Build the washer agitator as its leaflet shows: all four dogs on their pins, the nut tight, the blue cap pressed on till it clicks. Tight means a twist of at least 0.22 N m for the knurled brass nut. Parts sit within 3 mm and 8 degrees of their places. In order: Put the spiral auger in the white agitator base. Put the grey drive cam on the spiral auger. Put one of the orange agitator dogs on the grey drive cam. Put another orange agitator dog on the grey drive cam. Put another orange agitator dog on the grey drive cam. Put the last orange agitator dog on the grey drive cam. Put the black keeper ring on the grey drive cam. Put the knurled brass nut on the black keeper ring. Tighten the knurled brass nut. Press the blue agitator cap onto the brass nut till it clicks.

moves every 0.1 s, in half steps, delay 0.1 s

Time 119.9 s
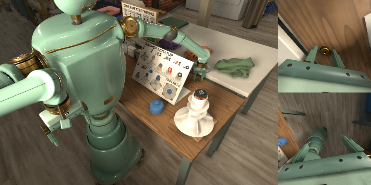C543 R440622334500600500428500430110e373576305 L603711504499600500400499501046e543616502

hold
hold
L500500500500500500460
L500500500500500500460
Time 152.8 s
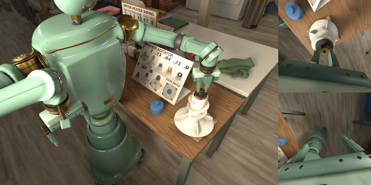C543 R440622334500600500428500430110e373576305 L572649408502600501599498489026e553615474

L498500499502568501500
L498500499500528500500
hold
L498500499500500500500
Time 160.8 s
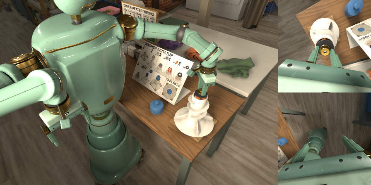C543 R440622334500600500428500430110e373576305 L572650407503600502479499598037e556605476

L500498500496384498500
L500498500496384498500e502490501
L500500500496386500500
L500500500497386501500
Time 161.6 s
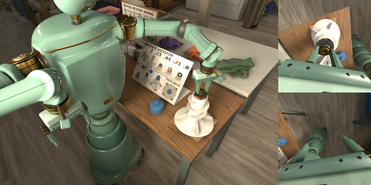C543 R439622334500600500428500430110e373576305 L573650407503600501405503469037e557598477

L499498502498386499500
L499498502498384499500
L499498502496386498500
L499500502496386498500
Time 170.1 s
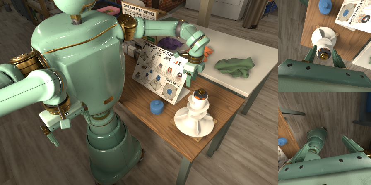C543 R439622334500600500428500430110e373576305 L557641415503600500561498579050e555601484

L427568537501488503500
L432572536501488503500
L436574533499488502500
L437576532499488502500
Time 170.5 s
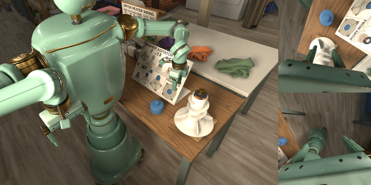C543 R440622334500600500428500430110e373576305 L542655422502600501554498584050e552604493

L436578533499488502500
L439576533499488502500
L439576533499488502500
L441576532499488502500
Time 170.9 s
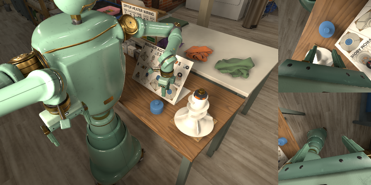C543 R440622334500600500428500430110e373576305 L529671429501600500546499589050e548609498

L446572527499488502500
L456564522499490502500
L474552513500494500500
L492538507
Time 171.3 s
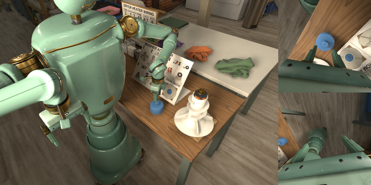C543 R439622334500600500428500430110e373576305 L519686434500600500539500592050e544616501

L499520502
hold
hold
L500500500
L503512499
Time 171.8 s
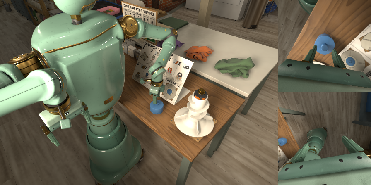C543 R440622334500600500428500430110e373576305 L519690435500600500539500592050e543618501

L503524499499500502500
L503530499
L502532501
L500532500
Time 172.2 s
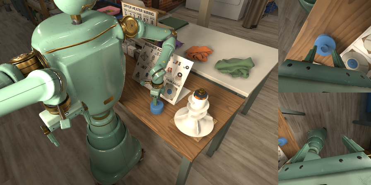C543 R440622334500600500428500430110e373576305 L519694435499600500539500592050e542619500

L500528500
L500516500
hold
L499504502500500500460
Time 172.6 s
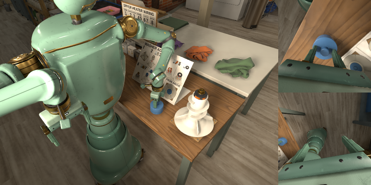C543 R439622334500600500428500430110e373576305 L520699435500600500539500592050e541622500

L499504502500500500460
L499504502499500502460
L499508502499500502473
hold
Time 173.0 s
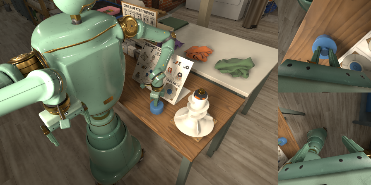C543 R439623334500600500428500430110e373576305 L519699435500600500539500592027e541622500

hold
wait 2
L500490500
L505468498
L521442491
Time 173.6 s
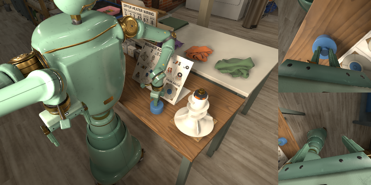C543 R440623334500600500428500430110e373576305 L520697434499600500539500592027e541621500

L535424483
L548408474
L558396470
L562388470
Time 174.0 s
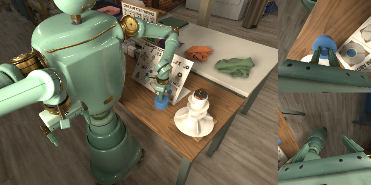C543 R439622334500600500428500430110e373576305 L528681430499600499539501592027e545614500

L562386470
L561386472
L558386473
L558388473
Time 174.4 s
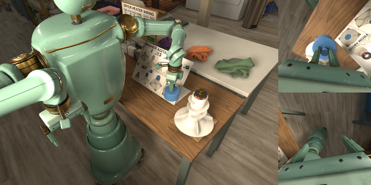C543 R440622334500600500428500430110e373576305 L540657424499600499539501592027e550605497

L561390472
L559410471
L558432470
L549456472
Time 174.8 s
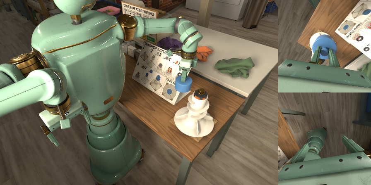C543 R440622334500600500428500430110e373576305 L553637419499600500539501592027e554598490

L537474479
L520488488
L506496497
hold
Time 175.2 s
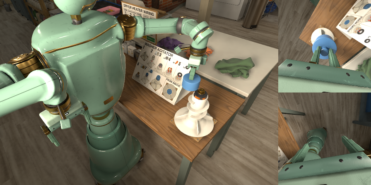C543 R440622334500600500428500430110e373576305 L559632415499600500539500592027e556596484

hold
L510498494
L524498486
L534500480
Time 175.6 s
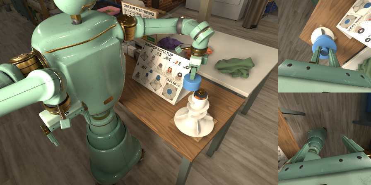C543 R439622334500600500428500430110e373576305 L561632414499600500539500592027e556596484

L540502476
L544504474
L541510475
L527524483
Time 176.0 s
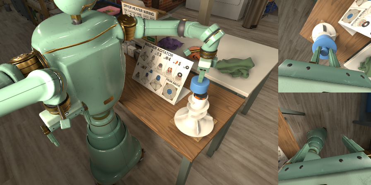C543 R440622334500600500428500430110e373576305 L570633409499600500539500592027e557597478

L513536493
L503534499
L499526502e495524502
hold
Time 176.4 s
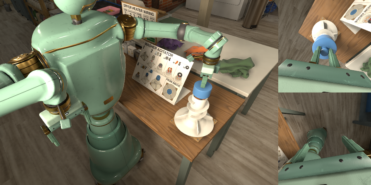C543 R440622334500600500428500430110e373576305 L572640408499600500539500592027e557601476

hold
hold
L500500500
L500502500
L498506499
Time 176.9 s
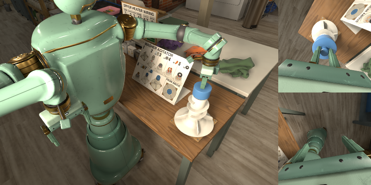C543 R440622334500600500428500430110e373576305 L572641407499600500539500592027e556603476

L498506499
L498506499
L500506500
L499508502
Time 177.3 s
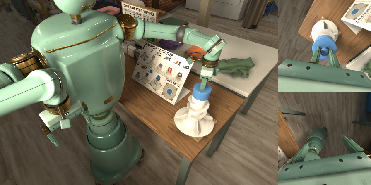C543 R440622334500600500428500430110e373576305 L572642407499600500539500592027e556604475

hold
hold
hold
L500500500
L500504500
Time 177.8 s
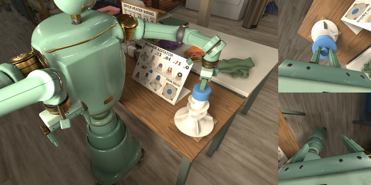C543 R440622334500600500428500430110e373576305 L572643407499600500539500592027e556605476

L498506499
L498508499
L499508502
L499512502
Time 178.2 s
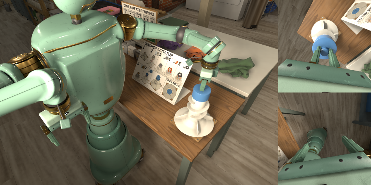C543 R439622334500600500428500430110e373576305 L572644407500600500539500592027e556605475

hold
L500512500
hold
hold
L500508500
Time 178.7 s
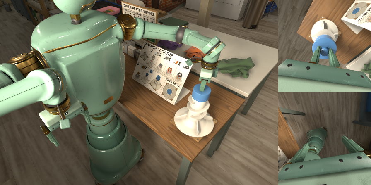C543 R439623334500600500428500430110e373576305 L572644407500600500539500592027e556606476

L500506500500500500520
hold
hold
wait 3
L499500502
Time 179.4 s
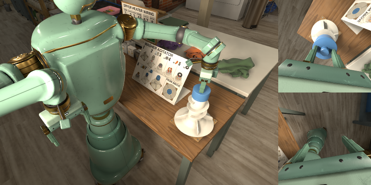C543 R439623334500600500428500430110e373576305 L572645407500600500539500592047e556606475

L499488502
L501470503
L497448510
L491436520499500502540
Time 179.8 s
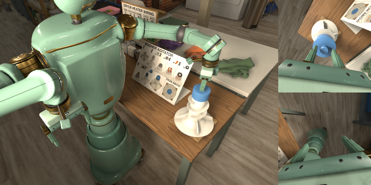C543 R440622334500600500428500430110e373576305 L572641408500600500539500592047e556604476

L484432541500500500540
L479436559500500500540
L474442572500500500523
L474450577
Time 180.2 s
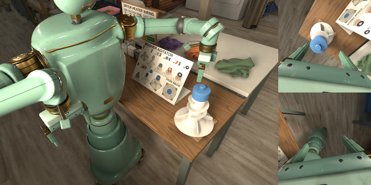C543 R440622334500600500428500430110e373576305 L569627417500600499539501592110e556595483

L474460572501500503500
L477466563
L482476549
L487484536
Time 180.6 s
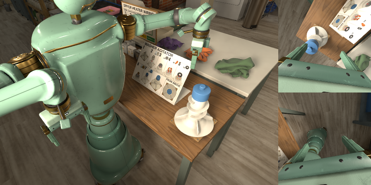C543 R440622334500600500428500430110e373576305 L564619431500600499539501592110e552589497

L492492518
hold
hold
hold
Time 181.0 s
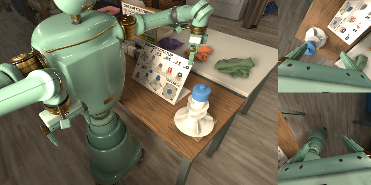C543 R440622334500600500428500430110e373576305 L562618434499600500539501592110e550588501

L499500502
hold
hold
hold
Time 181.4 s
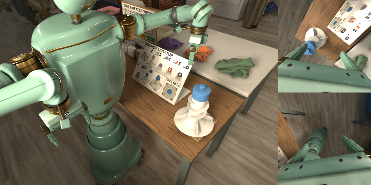C543 R440622334500600500428500430110e373576305 L562618434499600500539501592110e550588501

hold
hold
hold
hold
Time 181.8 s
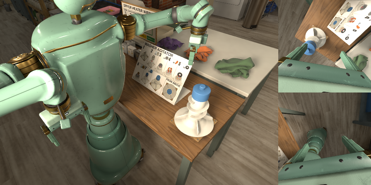C543 R440622334500600500428500430110e373576305 L562618434499600500539501592110e550588501

hold
hold
hold
hold
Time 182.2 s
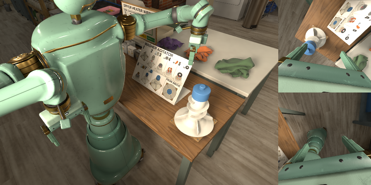C543 R440622334500600500428500430110e373576305 L562618434499600500539501592110e550588501

done
